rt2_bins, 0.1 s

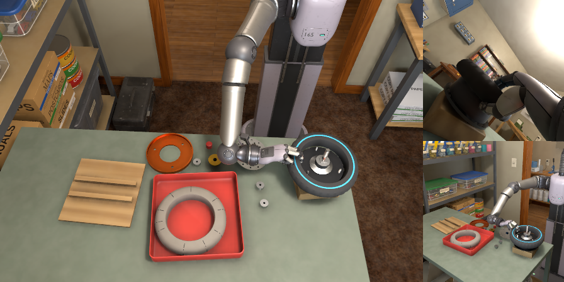R 563 -84 110, 3 80 -60, 6 60 80, 28, tips 15 18 104, 18 60 105, 5 57 104, -9 36 47. Base. Camera 1128 -301 984, -58 -3 -81, -5 100 0

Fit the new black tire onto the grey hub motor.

0 128 128 124 128 128 128 213 128 128 128 128 128 128 128 128 128 128 128 128 128 128 128
